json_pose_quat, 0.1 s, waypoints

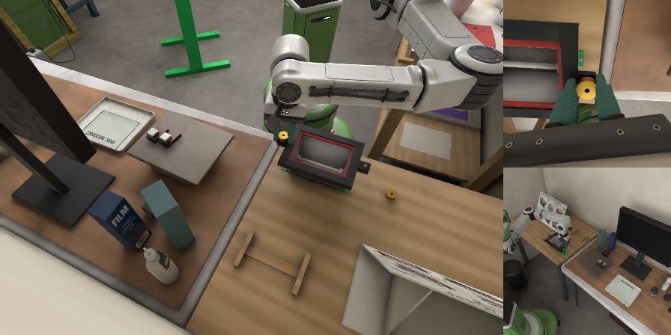R 512 -397 131, 0 0 -100, -52 -85 0, 26. Base. Camera 957 -636 692, -55 18 -81, 35 94 -3
{"arm": {"position": [0.512, -0.397, 0.131], "rotation": [0.002, -0.963, 0.271, 0.000], "gripper": 0.026}, "base": [0.000, 0.000, 0.000]}

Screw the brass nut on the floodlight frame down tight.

{"arm": {"position": [0.512, -0.398, 0.132], "rotation": [0.002, -0.864, 0.503, -0.001], "gripper": 0.000}}
